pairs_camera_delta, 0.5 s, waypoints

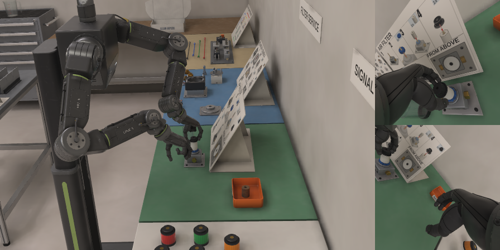R -34 120 1689, 5 91 42, 97 -15 19, 44, tips 13 11 104, 20 68 105, 5 68 105, -9 34 56, -18 33 50. L 23 59 1975, 3 91 40, -91 19 -36, 38, tips 13 -14 104, 20 -65 105, 5 -65 105, -8 -34 55, -18 -33 50. Base. Camera 1002, -5 -90 -42

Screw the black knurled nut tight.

R: position x=+0 y=+0 z=+0 rotation rx=+0.3 ry=-0.3 rz=-0.1 grip=-1 thumb thumb_x=+0 thumb_y=-1 thumb_z=+0 index index_x=+0 index_y=+0 index_z=+0 little little_x=-1 little_y=+0 little_z=-1 | L: position x=+2 y=-5 z=+0 rotation rx=-0.6 ry=-36.3 rz=-17.4 grip=-16 thumb thumb_x=+0 thumb_y=-9 thumb_z=+0 index index_x=+0 index_y=+8 index_z=+0 middle middle_x=+0 middle_y=+7 middle_z=+0 ring ring_x=+0 ring_y=+0 ring_z=+0 little little_x=+0 little_y=+0 little_z=+0 | base forward=+1 left=+0 turn_left=+0.0
